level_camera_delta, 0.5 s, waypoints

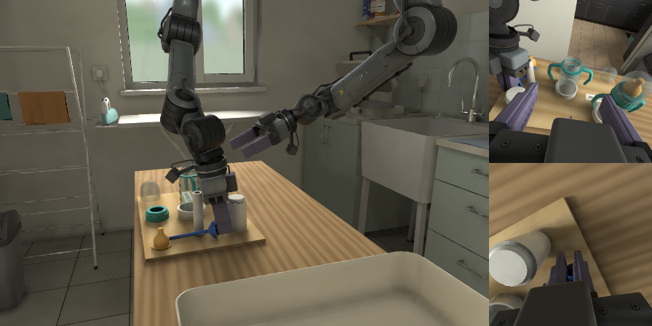R -48 335 719, 18 98 0, 5 -1 -100, 13. L -12 199 897, -86 42 -29, -32 0 95, 94. Base. Camera 375, 0 26 97, 100 1 0

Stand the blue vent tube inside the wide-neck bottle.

R494345509470533470496
